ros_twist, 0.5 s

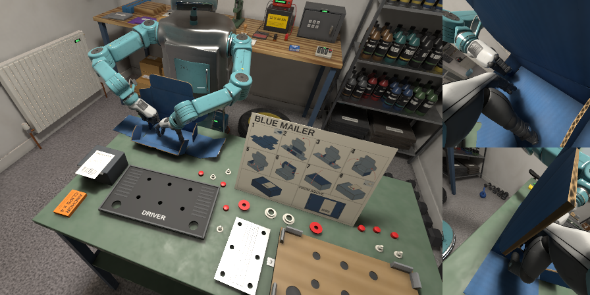R 533 -62 848, -16 -3 -99, 15 99 -6, 0, tips 16 35 105, 20 49 106, 7 45 64. L 585 58 843, -7 2 -100, 22 98 0, 96, tips 15 10 124, 21 -103 125, 4 -104 125. Base. Camera 1263 419 1540, -70 -14 -70, -26 96 6

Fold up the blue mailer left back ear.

right_twist: {linear: {x: 0.000, y: 0.000, z: 0.000}, angular: {x: 0.00, y: 0.00, z: 0.00}}
right_gripper: {position: 0.000}
right_thumb: {thumb_x: 0.000, thumb_y: 0.000, thumb_z: 0.000}
right_index: {index_x: 0.000, index_y: 0.000, index_z: 0.000}
right_middle: {middle_x: 0.000, middle_y: 0.000, middle_z: 0.000}
left_twist: {linear: {x: 0.012, y: 0.015, z: 0.034}, angular: {x: -0.22, y: 0.40, z: 0.46}}
left_gripper: {position: 0.069}
left_thumb: {thumb_x: 0.000, thumb_y: -0.033, thumb_z: 0.000}
left_index: {index_x: 0.000, index_y: 0.031, index_z: 0.000}
left_middle: {middle_x: 0.000, middle_y: 0.033, middle_z: 0.000}
cmd_vel: {linear: {x: 0.000, y: 0.000}, angular: {z: 0.000}}
